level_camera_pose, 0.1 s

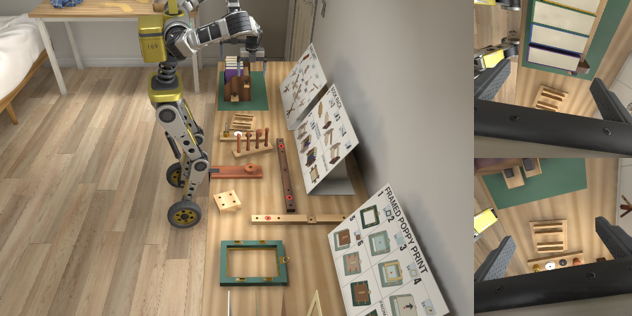R 71 849 1638, 0 100 1, 100 0 1, 110. L -13 817 1763, -1 100 0, 100 1 1, 110. Base. Camera 1068, 0 65 76, 100 0 0
R518712660500600501600500501110 L497704691499600500600501501110 B500500500

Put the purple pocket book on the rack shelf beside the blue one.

L497696691499600500600501501110
